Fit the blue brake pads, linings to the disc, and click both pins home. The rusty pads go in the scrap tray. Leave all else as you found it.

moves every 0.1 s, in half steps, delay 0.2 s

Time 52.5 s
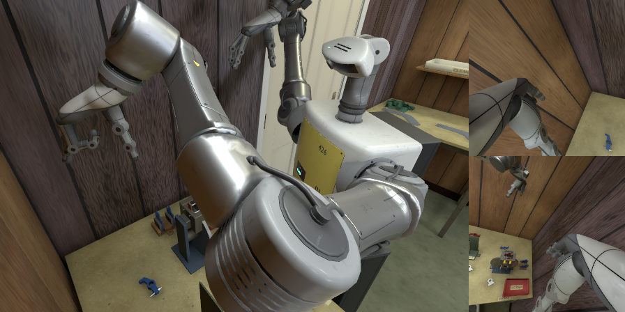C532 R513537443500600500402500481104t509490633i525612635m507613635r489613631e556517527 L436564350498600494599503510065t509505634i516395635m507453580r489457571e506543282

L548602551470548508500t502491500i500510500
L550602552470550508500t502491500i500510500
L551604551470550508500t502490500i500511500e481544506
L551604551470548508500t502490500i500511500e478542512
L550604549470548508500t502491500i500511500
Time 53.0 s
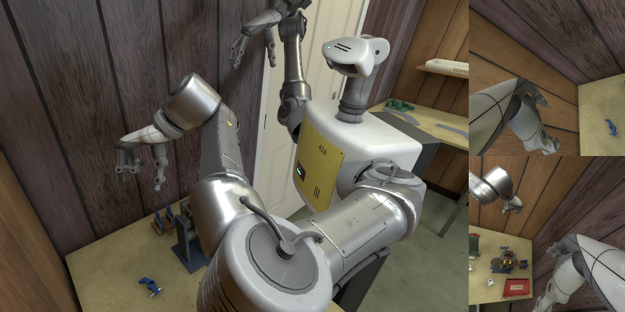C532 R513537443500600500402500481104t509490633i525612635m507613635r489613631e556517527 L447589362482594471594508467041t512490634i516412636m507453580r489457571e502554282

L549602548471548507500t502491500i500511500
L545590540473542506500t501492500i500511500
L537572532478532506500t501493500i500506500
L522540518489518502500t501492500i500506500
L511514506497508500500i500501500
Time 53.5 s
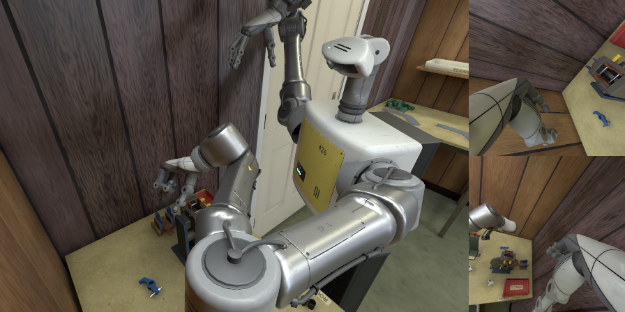C532 R513537443500600500402500481104t509490633i525612635m507613635r489613631e556517527 L458613373462583459574501433020t514477634i517428636m507453580r489457571e496567287

Lt501489497i502514496m500500499r500500499
Lt500499500i500501500m500499500r501500500
Lt500499500m500500501
Lt500495499i500503499m500500499
Lt502477493i503522492m500500497r500500497
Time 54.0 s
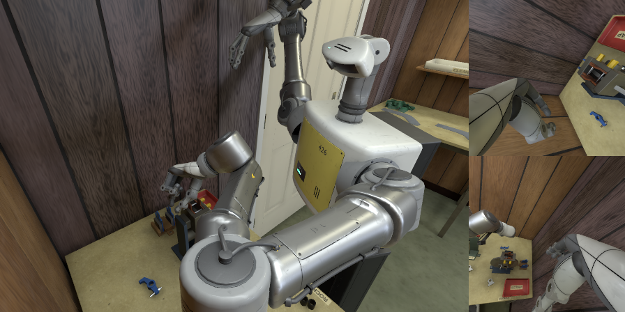C532 R513537443500600500402500481104t509490633i525612635m507613635r489613631e556517527 L459615374460582459572500430010t515469634i517433635m507453580r490457571e495568288

L503496497t500500501i499498501m500501500r499500500
Lm500500501
Lt498510503i498487503m500500502
Lr500500501
Lt500501500
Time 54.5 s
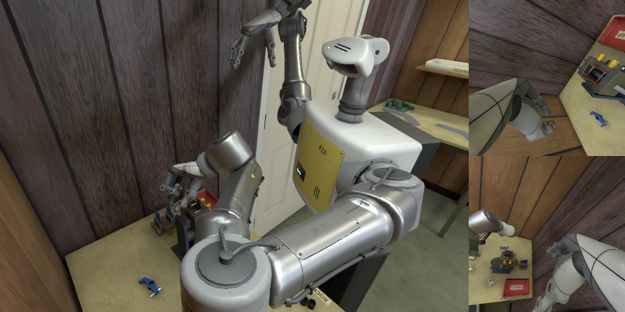C532 R513537443500600500402500481104t509490633i525612635m507613635r489613631e556517527 L459615373460582459572500430008t516467634i517433636m507453580r489457571e495568287

B497498499
B489493496
B477485492
L508494506499500501500 B465478488
B455472485
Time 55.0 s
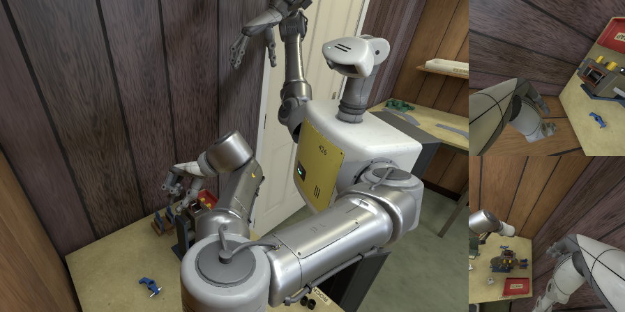C532 R516537446501600500402501482104t509490633i525612635m507613635r489613631e562518531 L461616377460583460571500430009t516468634i517432635m507453580r489457571e498568292

B448469483
B446467481
B448468482
B452471483
L496502493 B460476487
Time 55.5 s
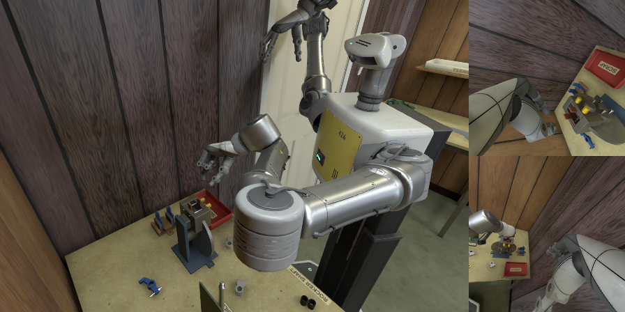C532 R543536472500600500401500488104t509490633i525612635m507613635r489613631e592518553 L484614407457582462567500425009t516468634i517432635m507453580r489457571e514568318

B471482490
B483489494
hold
hold
hold
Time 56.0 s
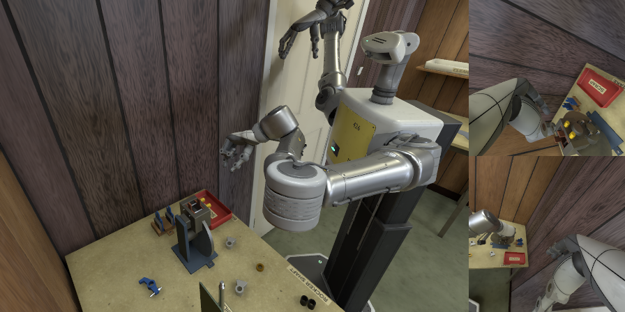C532 R557536484500600500400500491104t509490633i525612635m507613635r489613631e608517562 L496615420456582463564500423009t516468634i517432635m507453580r489457571e523568330

hold
hold
hold
hold
hold
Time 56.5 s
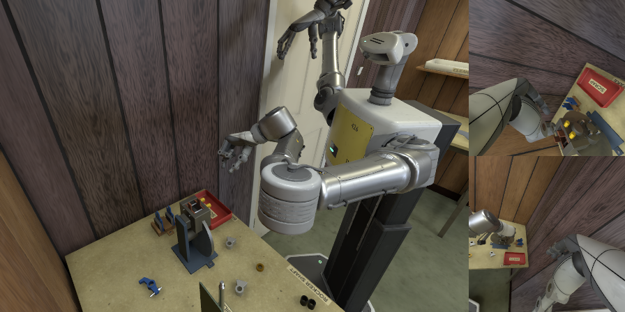C532 R556536484500600500400500491104t509490633i525612635m507613635r489613631e608518563 L495615420456582463564500423009t516468634i517432635m507453580r489457571e522568331

hold
L492514488
L485530481
L477550469
L471564462500498500500
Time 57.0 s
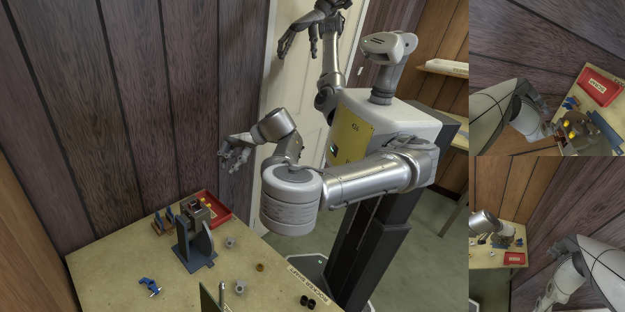C532 R556537483500600500400500491104t509490633i525612635m507613635r489613631e608517563 L493618418456582463564500423009t516468634i517432635m507453580r489457571e523570329

L464572457
L461574457e521548467
L464568463e521540470
L470558470
L480544478
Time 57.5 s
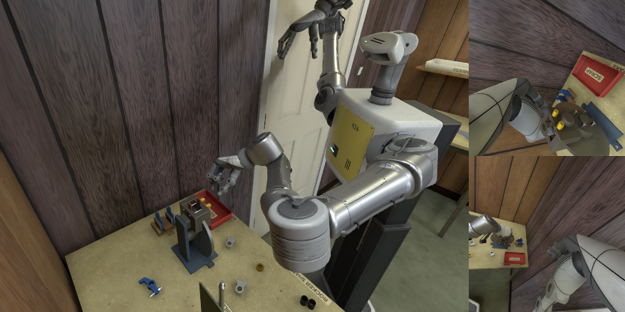C532 R556536483500600500400500491104t509490633i525612635m507613635r489613631e608517563 L483636408457582462565499424009t516468634i517432635m507453580r489457571e528583320

L487530485
L495514491
L499504496
hold
hold
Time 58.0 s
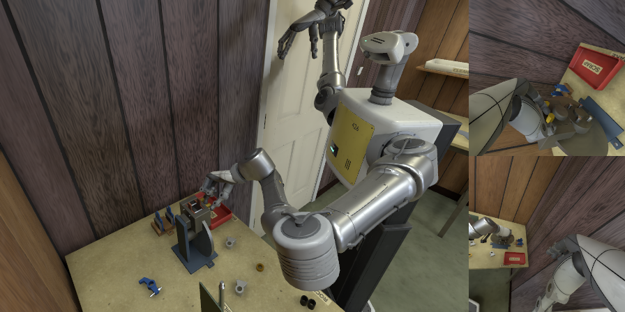C532 R556536483500600500400500491104t509490633i525612635m507613635r489613631e608517563 L480643405457582463565500424009t516468634i517432635m507453580r489457571e530587318

hold
hold
L503498500
L504498502
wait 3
Lt500497500i500502500
L501500499t501495500i500504500
L501502499
Lt501496500i501504500
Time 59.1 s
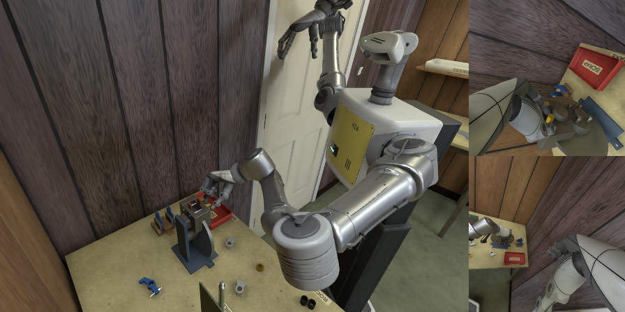C532 R556536483500600500400500491104t509490633i525612635m507613635r489613631e608517563 L480643405457582463565500424008t516466634i517432635m507453580r489457571e530588318

L500502497t501496500i501504500
Li500500501
Lt501492497i501508497r500500499
Lt503473488i505527487m500500497r500500497
Lt506458476i509542474
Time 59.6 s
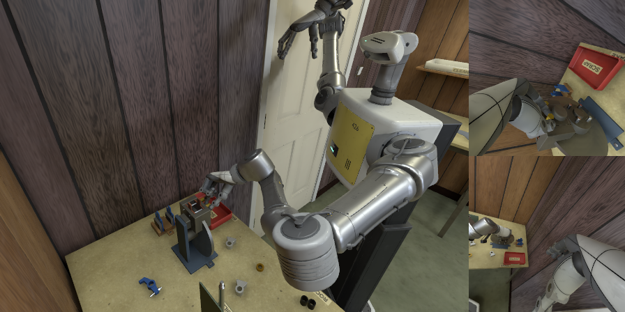C532 R556536483500600500400500491104t509490633i525612635m507613635r489613631e608517563 L480644405457582463565500424001t517461634i517436636m507453580r489457571e530588318

Lt506455472i510544470m500500496r500500497
Lt506455472i510544470m500500497r500500497
Lt506456473m500500497r500500497
Lt506457473m500500497r500500497
Lt506457473m500500497r500499497
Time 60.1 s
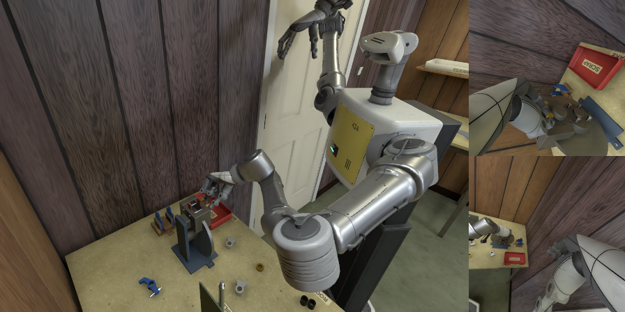C532 R556536483500600500400500491104t509490633i525612635m507613635r489613631e608517563 L480644405457582463565500424000t517458633i517436635m507453575r489457566e530588318

Lt506457474m500500497r500499497
L504498502t506457474m500500497r500499497
L507498505t506457474m500500497
L512498511t505458474i510546469m500500497r500499498
L522498518t505458474m500499497
L530498524t505458474r500498499
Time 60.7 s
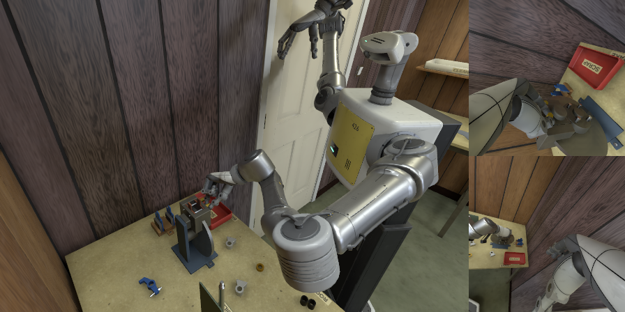C532 R556536483500600500400500491104t509490633i525612635m507613635r489613631e608517563 L480644405457582462565500424000t517458633i517436635m507452570r489455561e530588318

L535498530t505458474
L537498532t505458474
L537498532t505458474
L534496529t505458474e485502525
L525496518t505458474
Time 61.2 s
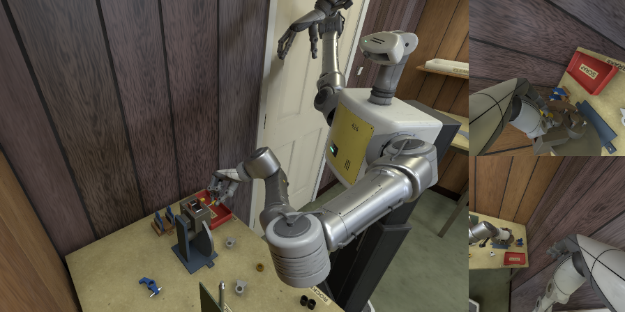C532 R556536483500600500400500491104t509490633i525612635m507613635r489613631e608517563 L486644410457582463565500424000t517458633i517436635m507451568r489453560e528591322

Lt505459475
L501500499t505459475i511548468
Lt505459475
Lt505460475
Lt505460476
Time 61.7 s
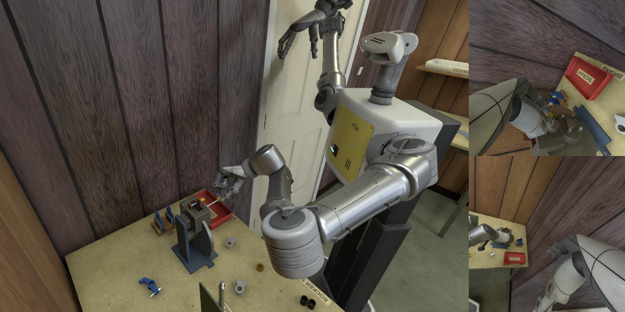C532 R556537483500600500400500491104t509490633i525612635m507613635r489613631e608517563 L489644413457582463565500424000t518457632i517435635m507451568r489453560e526591325

L510496505t503465481i509543475
L525498518t502470485i508538480
L540504526t502473488i507535483
L553516525500496500500t501475489i506532485
L556538511500490500500t501475489i506530486
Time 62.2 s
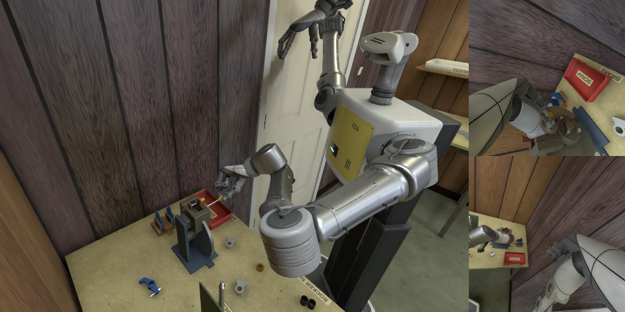C532 R556536483500600500400500491104t509490633i525612635m507613635r489613631e608517563 L493644416457582463565500424000t517458633i517436635m507451568r489453560e525593328

L555566486500484500500t501475489i505528487e506562516
L553584466500480500500t501476490i505527488e520572501
R504498496 L552590459499480501500t501477491i505526488e529578496
L552592459499478501500t501478491e533580495
L552594459500478500500t501477491e539578492
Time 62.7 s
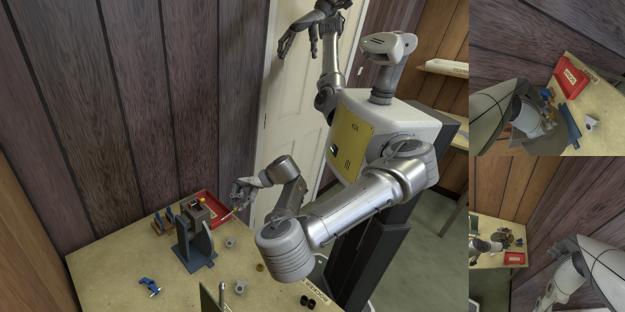C532 R556536483500600500400500491104t509490633i525612635m507613635r489613631e608517563 L506661412462582457575500433000t517460634i517437635m507451568r489453560e527609331

L551594461500478500500t501477491e540574491
L551592461500480500500t501478491i505525489e544570492
L543584467500482500500t501477491e541560492
L530572476500488500500t501477491e533546495
L516558485t501478491e521528500
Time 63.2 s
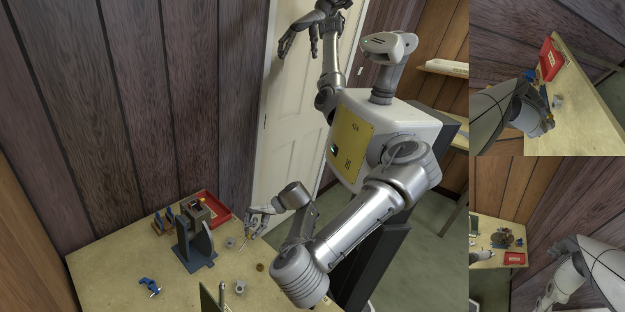C532 R556536483500600500400500491104t509490633i525612635m507613635r489613631e608518563 L519685402470582451585500448000t517460634i517438635m507451568r489453560e538628329

L507546493500498500500t501478491
L503530500t501478491i505524489
L501512501t501478491
L503502500t501478491
Lt501478491
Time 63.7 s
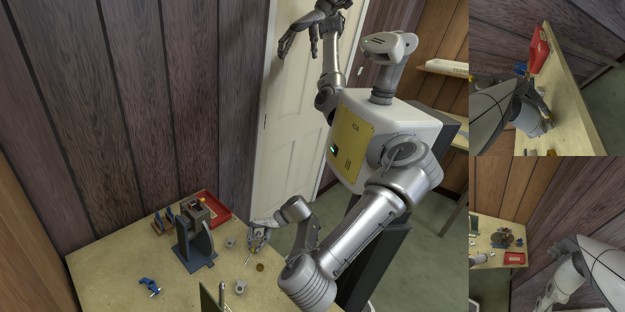C532 R556536483500600500400500491104t509490633i525612635m507613635r489613631e608517563 L521696401471582450587500451000t517460634i517438635m507451568r489453560e542633329

Lt501478491
Lt500487496i503514495
L501496499t500499500i500501500
Lt500501500i500499500
L501498499
Lt500500499i500500499
Lt500501500i500499500
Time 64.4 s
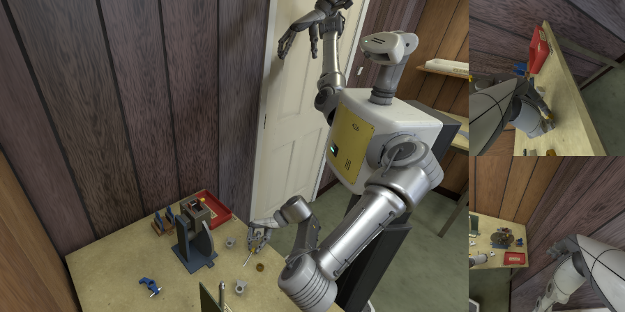C532 R556536483500600500400500491104t509490633i525612635m507613635r489613631e608517563 L521695401472582450587500451002t516462634i517436635m507451568r489453560e542633329

L503496500t499504500i499496500
Lt498510500i499491500m500502504r500502505
L503486500t499508500i499493500m500501504r500501506
L503470503m500501508r500501506
L500448506r500501505e481480503
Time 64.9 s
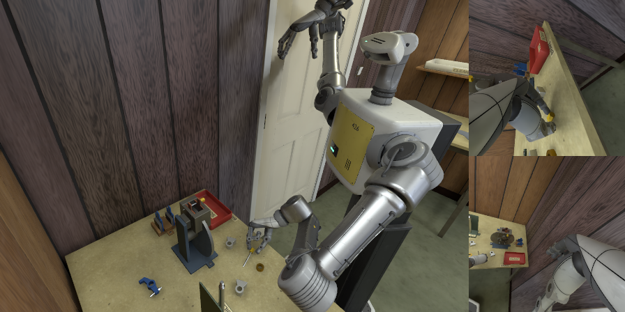C532 R556536483500600500400500491104t509490633i525612635m507613635r489613631e608517563 L521694401472582451587500450014t515470634i516428635m507453571r489455564e542633329

L490430509500504500500m500500504r500502505e473466506
L472418514499508501500m500500502e466452504
L451414520500512500500m500500502e462436500
L437412522500514500500m499500502e459424497
L432410524500516500500m499500502e461418495
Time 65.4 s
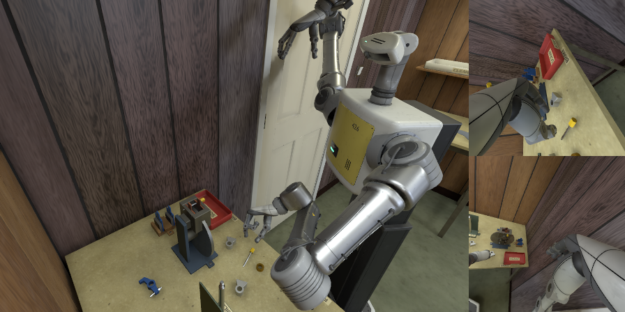C532 R556536483500600500400500491104t509490633i525612635m507613635r489613631e608517563 L515677404469582452584500446015t515472634i516427635m507453577r489457571e535623329

L432410524500518500500m500500502
L432408524500518500500m500500502
L432408524500518500500
L431408522501518501500e481412493
L431410522501516501500
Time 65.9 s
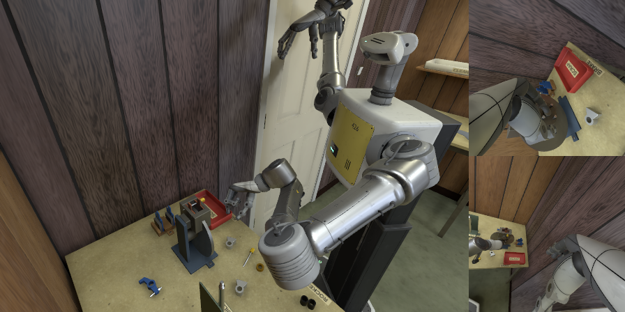C532 R556536483500600500400500491104t509490633i525612635m507613635r489613631e608518563 L497654411463582457575499434015t515472634i516427635m507454580r489457571e526602329

L431410522501516501500
L437434514501516501500
L442480496501512501500
L453520481
L467536476
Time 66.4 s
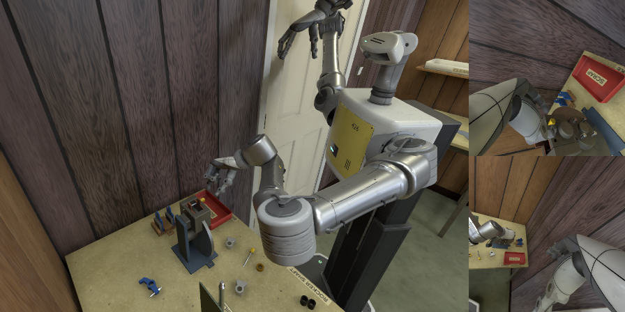C532 R556536484500600500400500491104t509490633i525612635m507613635r489613631e608518563 L479637416457582462565500424015t515472634i516427635m507454580r489457571e524586327

L484530482e508514490
L495516491
hold
hold
hold
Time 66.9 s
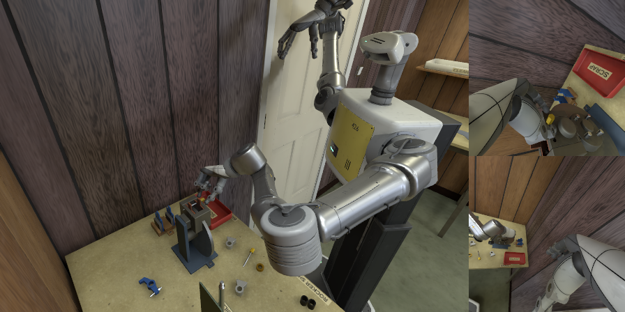C532 R556536483500600500400500491104t509490633i525612635m507613635r489613631e608517563 L474643412456582463565500424015t515472634i516427635m507454580r489457571e526589325

Lt500498500i500503500
L501500499t501496500i500505500
L500502497
Lt500496500i500505500
Lt500497500i500505500
L501500499t501497500i501505500
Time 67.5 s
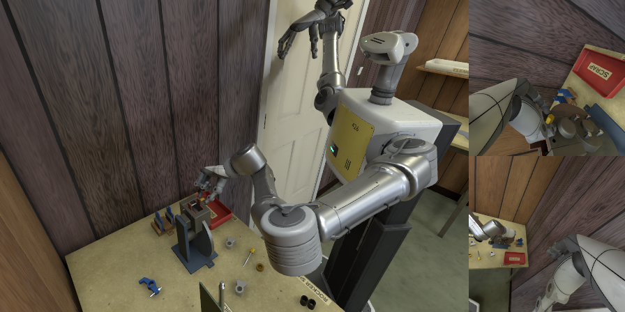C532 R556536483500600500400500491104t509490633i525612635m507613635r489613631e608517563 L474643412456582463565500424009t516468634i516431635m507454580r489457571e526589325

Lt501497500i501505500
L502502496t501497500i501505500
Lt501497500i499500500
Lt501497500
L501498499t500501500i500502499
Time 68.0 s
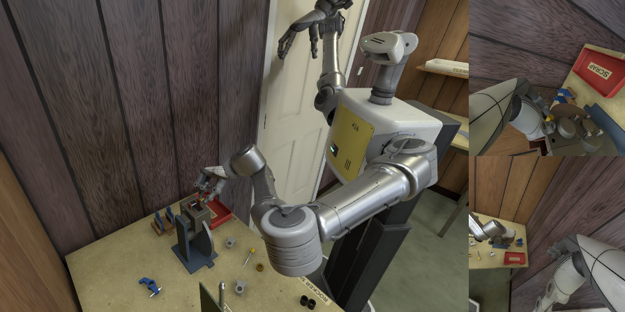C532 R556536483500600500400500491104t509490633i525612635m507613635r489613631e608517563 L474644412456582463565500424002t516464634i517437636m507453580r489457571e526590325

Lt502483494i504522492m500500499r500500499
Lt504465483i508538480m500500497r500500497
Lt507453472i511547468m500500496
Lt506454472r500500497
Lt507454472m500500497r500500497
Lt506456473i511547467m500500497r500500497
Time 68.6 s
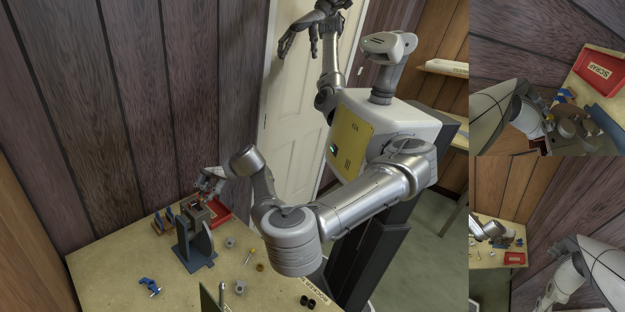C532 R556536483500600500400500491104t509490633i525612635m507613635r489613631e608517563 L474644412456582463565500424000t517460633i517439635m507453577r489457568e526589325

L504498499t506457474m500500497r500499497
L508498503t506458474m500500497r500499497
L512498508t506458474m500500497r500499497
L522498515t505458475m500500497r500499497
L531498523t505458475m500500497
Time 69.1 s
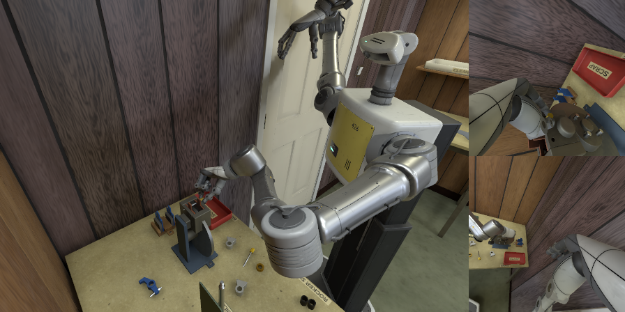C532 R556536483500600500400500491104t509490633i525612635m507613635r489613631e608517563 L474644412456582463565500424000t517459633i517437635m507453573r489456564e526590325

L535498527t505458475m500500497r500499498
L535496530t505458475m500499498r500498499
L534496529t505458475m500499498
L533498527t505458475m500499499
L523498517t505458475
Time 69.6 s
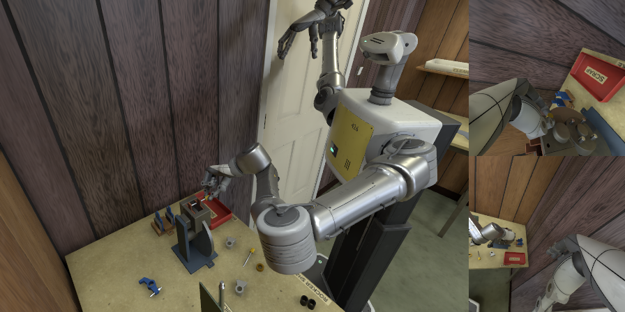C532 R556536483500600500400500491104t509490633i525612635m507613635r489613631e608518563 L479644417456582463565500424000t517459633i517437635m507452569r489454560e524592329

Lt505459475i511549466
Lt505459475
Lt505459475
Lt505459475
Lt505459475
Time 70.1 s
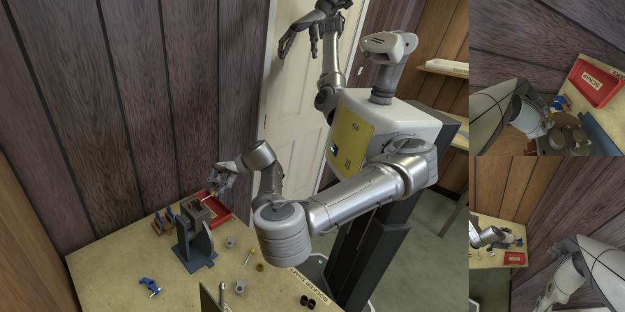C532 R556536484500600500400500491104t509490633i525612635m507613635r489613631e608517563 L483644420456582463565500424000t517458632i517437635m507452568r489453560e523593331

L511498506t503464480i509545473
L527498518t502470485i508540478
L541506530t502473487i507537481e486508532
L551524535t501475489i506534483
L551552529t501476490i506532485
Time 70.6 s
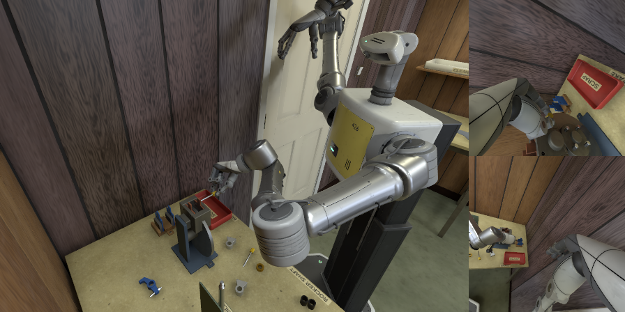C532 R556536483500600500400500491104t509490633i525612635m507613635r489613631e608518563 L486644422456582463565500424000t517459633i517437635m507452568r489453560e521594335

L547584517t501475490i505530486
L544606506t501475490i505528487e516580515
L544612504t501476490i505527487e521578514
L542614505t501476490e523578514
L541612506t501476490i505526487e529578514
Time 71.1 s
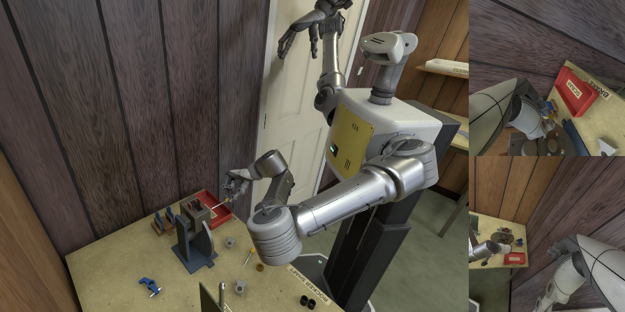C532 R556536483500600500400500491104t509490633i525612635m507613635r489613631e608517563 L498663428456582463565500424000t517462634i518439636m507452568r489453560e523611341

L537604505t501476491i505526488e529570511
L527588503t501477491i505525488e525554507
L517572501t501477491e519540507
L509552498t501476490
L503532497t501476490
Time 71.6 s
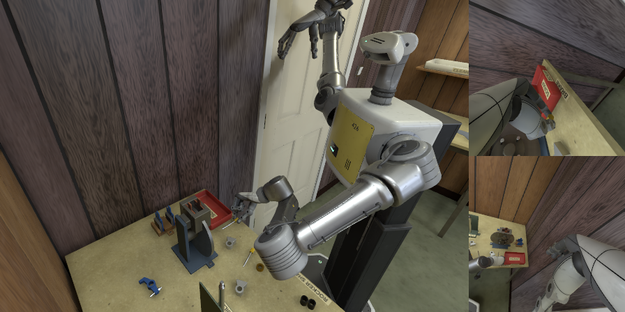C532 R556536484500600500400500491104t509490633i525612635m507613635r489613631e608517563 L506690429456582462565500424000t517462634i517440635m507452568r489453560e530627345

Lt501476491
L501502499t501476491
Lt501476491
Lt501476491
Lt500486496i502514495
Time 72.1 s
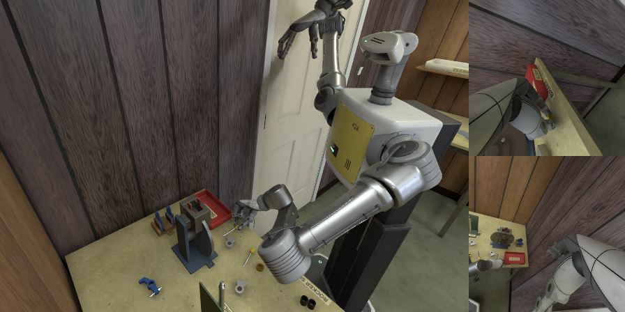C532 R556536483500600500400500491104t509490633i525612635m507613635r489613631e608517563 L507696429456582463565500424000t516462634i517440635m507452568r489453560e531629345

L501496499t500499500i500501500
Lt500500499i500499500
Lt500500499
Lt500500499i500500499
Lt500501500i500499500
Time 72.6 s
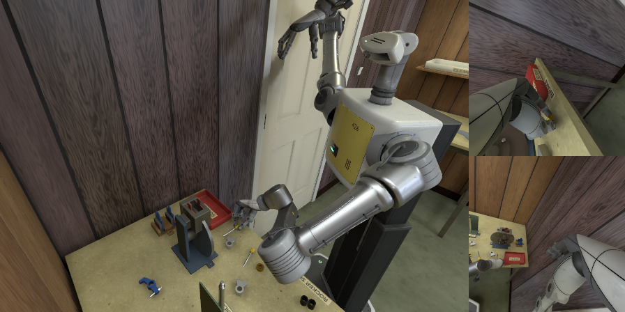C532 R556536483500600500400500491104t509490633i525612635m507613635r489613631e608517563 L506695429456582463565500424003t516464634i517438636m507452568r489453560e531629345

L503496497t499504500i499496500
Lt499508500i499490499m500502504r500502505
L503486500t499506501i499492500m500503505r500503507
L506468503t500502500m500500506r500503507
L504446502503496500500t500499500m500500504r500501505
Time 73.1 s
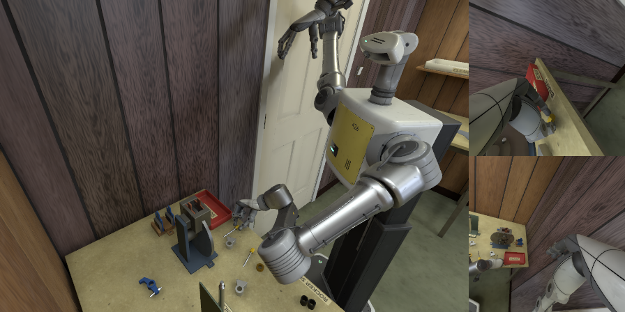C532 R556536483500600500400500491104t509490633i525612635m507613635r489613631e608517563 L507695429456582463565500424011t515470634i517431635m507453570r489454563e531629345

L497424497507484499500i500501500m500500503r500501504e487478498
L485410489514466498500m500500502r500500503e489480499
L470400482523448498500m500500502e493490501
L463398474527438500500m500500502e498502504
L460396471528432499500m500500502e499506511
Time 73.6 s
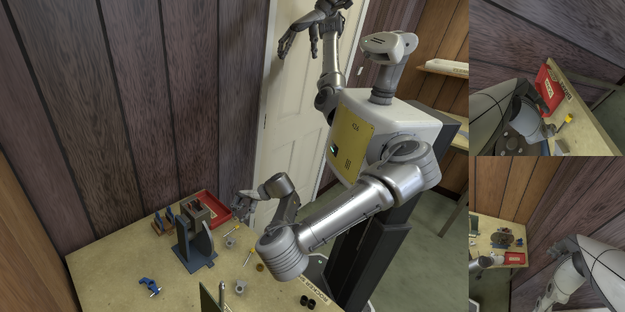C532 R556536483500600500400500491104t509490633i525612635m507613635r489613631e608517563 L505678429463585463576504436013t515470634i516428636m507454575r489457571e529625344

L460396471528432499500m500500502e498506521
L462398473528432499500m500500502e469452517
L462400473528432499500m499500502e435360502
L459394470527432500500e431310495
L457396461528430499500m500499502e455322486
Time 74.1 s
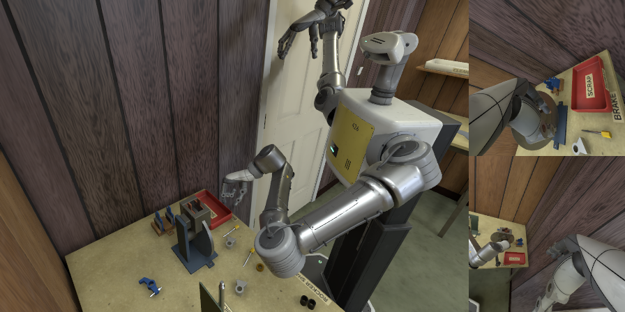C532 R556536483500600500400500491104t509490633i525612635m507613635r489613631e608517563 L496653422486595472599512491012t515470634i516429636m507454578r489456571e523614346

L453404457528432499500e480360483
L442424448527438497500m500499501e497384470
Re499498501 L429450440523448498500e509396465
L429480440518460499500e513412467
L443510449513472499500e511438479
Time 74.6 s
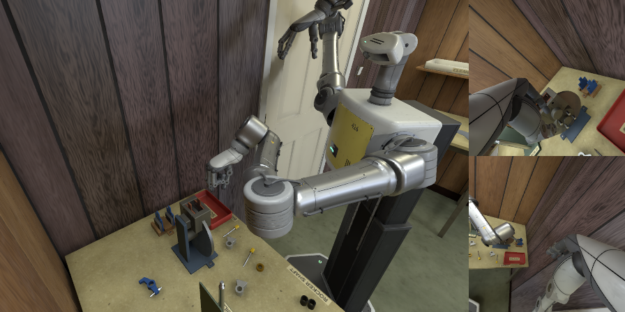C532 R556536484500600500400500491104t509490633i525612635m507613635r489613631e608517563 L483631413499600492587505549013t515470634i516429636m507453580r489456571e518578340

L463526466507482499500e506464492
L484532482e502494496
L497530494e499512501
L503516497500500503500
hold
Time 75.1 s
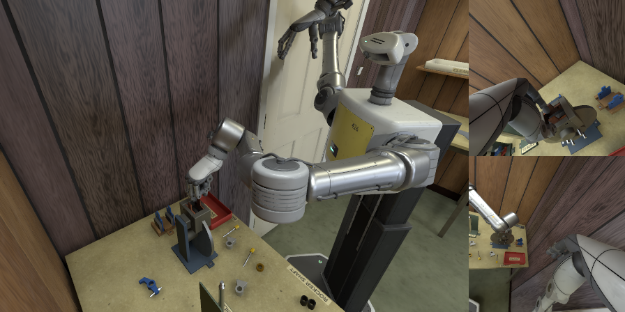C532 R556536483500600500400500491104t509490633i525612635m507613635r489613631e608518563 L472635404501600500576499565013t515470634i516429636m507453580r489456571e519570337

hold
L503498500
Lt500498500i500504500
L501500499t500496500i500505500
Li500506500
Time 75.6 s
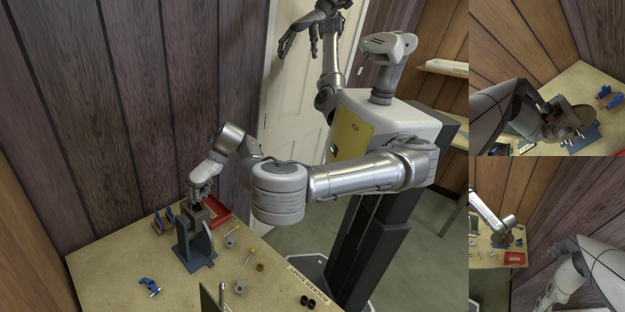C532 R556536483500600500400500491104t509490633i525612635m507613635r489613631e608518563 L472636404500600500576500565012t515469634i516429636m507453580r489456571e519571337

L501502499t501497501i501506500
L501502499t501497501i501506500
Lt501496500i501506500
L503502497t501494500i500506500
Lt501494500i501506500
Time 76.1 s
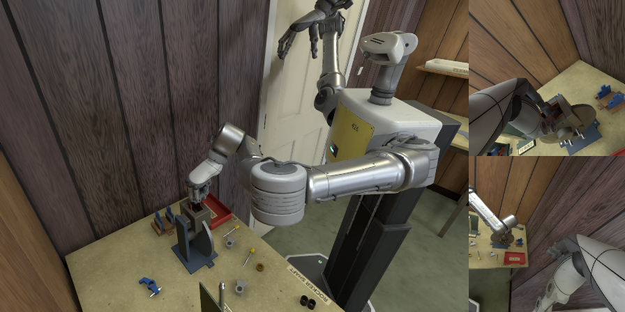C532 R556536483500600500400500491104t509490633i525612635m507613635r489613631e608518563 L471637404500600500576500565002t516464635i517439636m507453580r489456571e519571337

Li501503500
L503500500t501495500i500501499
Lt501495499i501508498
Lt502485494i503518493m500500497r500500498
Lt503476489i505528487r500500497
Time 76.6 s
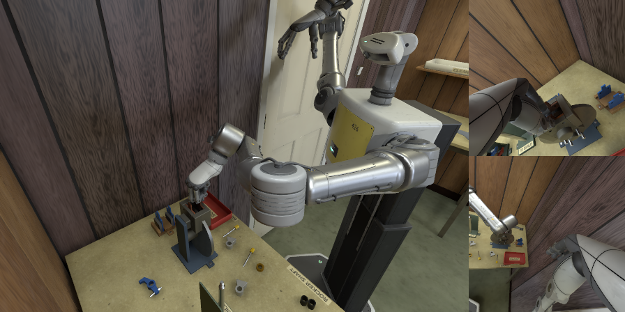C532 R556536483500600500400500491104t509490633i525612635m507613635r489613631e608518563 L471638404500600500576500565000t517459635i518442636m507453580r489456571e519572337

Lt503472487i505531485m500500496r500500497
Lt503473488m500500497r500500497
Lt503473488m500500497r500500497
Lt503473488m500500497r500500497
Lt503473488m500500497r500499497
